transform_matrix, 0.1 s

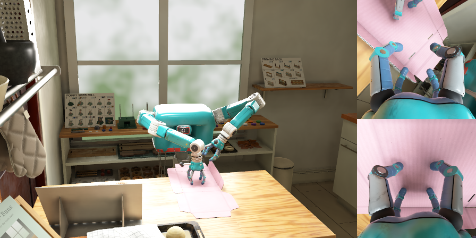R 560 -13 15, 0 0 -100, -69 73 1, 72, tips 0 -43 123, 43 0 123, 0 43 123, -43 0 123. L 425 92 108, 3 -61 -79, 13 -78 61, 66, tips 0 43 123, 43 0 123, 0 -36 124, -43 0 123. Base. Camera 2333 -434 891, -95 17 -27, 17 99 2
right matrix: -0.728 -0.686 -0.004 0.560 -0.686 0.728 0.004 -0.013 0.000 0.006 -1.000 0.015; gripper: 0.072; thumb: 0.000 -0.043 0.123; index: 0.043 0.000 0.123; middle: 0.000 0.043 0.123; ring: -0.043 0.000 0.123
left matrix: 0.991 0.130 0.035 0.425 0.124 -0.783 -0.610 0.092 -0.052 0.609 -0.792 0.108; gripper: 0.066; thumb: 0.000 0.043 0.123; index: 0.043 0.000 0.123; middle: 0.000 -0.036 0.124; ring: -0.043 0.000 0.123
base: 0.000 0.000 0.000

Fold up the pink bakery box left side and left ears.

right matrix: -0.730 -0.683 -0.003 0.559 -0.683 0.730 0.007 -0.012 -0.003 0.007 -1.000 0.004; gripper: 0.073; index: 0.043 0.000 0.124; ring: -0.045 0.000 0.123
left matrix: 0.931 0.361 0.056 0.413 0.347 -0.826 -0.444 0.123 -0.114 0.433 -0.894 0.097; gripper: 0.073; thumb: 0.000 0.044 0.123; index: 0.044 0.000 0.123; middle: 0.000 -0.043 0.123; ring: -0.044 0.000 0.123
